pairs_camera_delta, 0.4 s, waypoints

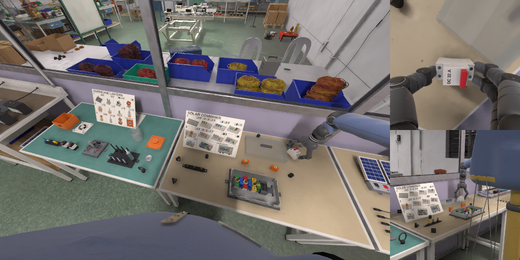R 743 162 960, -1 60 80, -32 -76 57, 69, tips 0 -46 176, 15 46 178, -15 46 178. Base. Camera 905, -1 -64 -77

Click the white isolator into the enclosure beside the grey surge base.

position x=-38 y=-16 z=-73 rotation rx=+0.1 ry=-7.5 rz=-9.0 grip=-15 thumb thumb_x=+0 thumb_y=+36 thumb_z=-10 index index_x=+0 index_y=-29 index_z=-6 middle middle_x=+0 middle_y=-30 middle_z=-6 | base forward=+0 left=+0 turn_left=+0.0
